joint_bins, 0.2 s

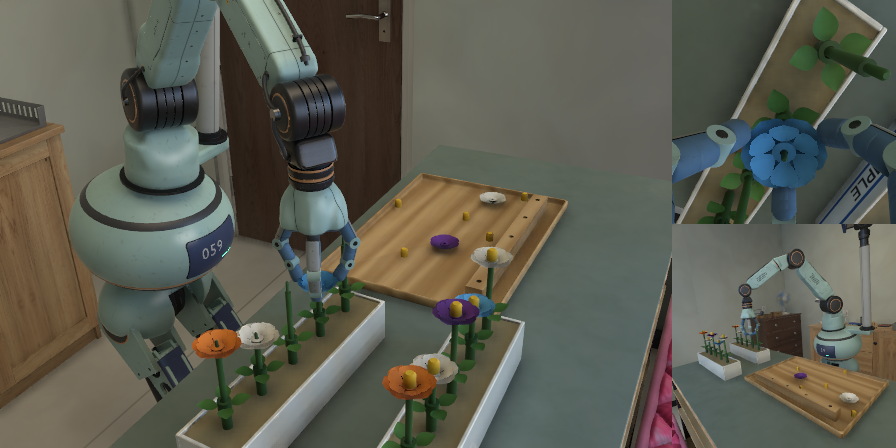R joints 29 28 89 5 57 -30, 463 -255 163, 0 1 -100, 100 -4 0, 50, tips 0 -33 147, 29 16 147, -28 16 147. Torso joints 274. Base. Camera 918 -985 699, -44 77 -46, 87 48 -3

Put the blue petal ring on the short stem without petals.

128 127 128 128 129 128 102 128 124 128 132 130 128 124 130 128 128 128 128 128
